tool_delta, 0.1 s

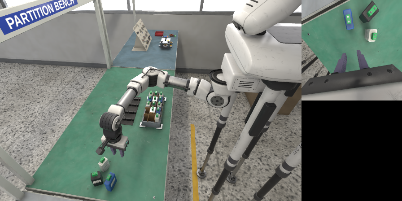R -173 706 450, 0 100 1, -96 0 29, 31. Base. Camera 852, -2 64 76, 100 2 0

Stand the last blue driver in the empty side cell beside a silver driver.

R560514502499501502500
